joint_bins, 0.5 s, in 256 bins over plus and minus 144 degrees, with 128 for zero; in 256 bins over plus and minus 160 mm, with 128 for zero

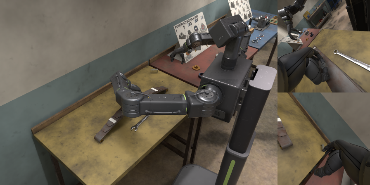R joints 120 91 -120 132 66 -61 41, 434 -328 162, 0 0 -100, 99 10 0, 58, tips 12 4 105, 18 75 105, 4 74 105, -10 75 102, -23 76 91. L joints 91 38 -103 86 129 -67 -79, 494 104 105, 0 0 -100, 42 91 0, 7, tips 14 -25 90, 15 -52 92, 5 -38 53, -8 -35 47, -18 -35 43. Torso joints 741. Base. Camera -121 1065 1038, 41 -67 -61, -85 -53 1

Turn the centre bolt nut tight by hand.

128 128 128 128 128 128 128 183 128 128 128 128 128 128 128 128 128 128 128 128 128 128 128 142 133 110 148 95 158 199 46 128 131 128 127 122 127 128 128 132 128 129 131 128 129 130 129 128 128 128
